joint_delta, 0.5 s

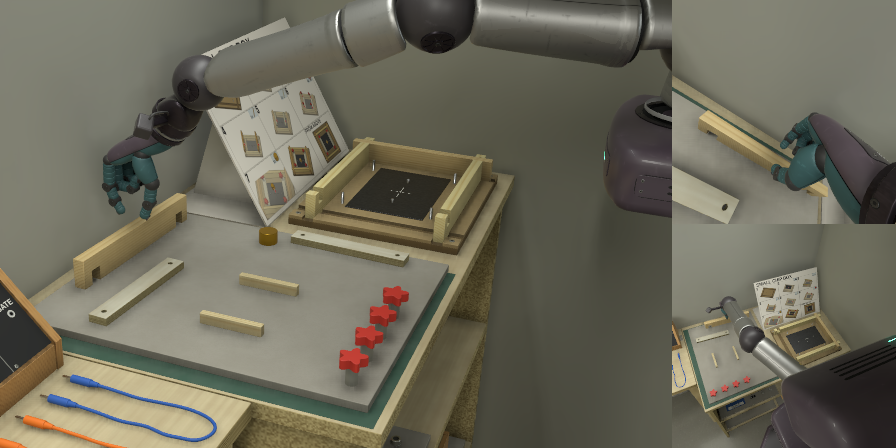R joints -24 86 -41 35 42 31 5, 820 153 85, 0 -1 -100, 100 -4 0, 15, tips 15 26 124, 15 68 125, 7 44 74, -10 40 66, -21 39 60. Torso joints 845. Base. Camera 134 1230 630, 29 -87 -41, -94 -34 4

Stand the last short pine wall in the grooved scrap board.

R506506504497501495496499t500501500i500499500m500500499r500500500l500500500 B500500500
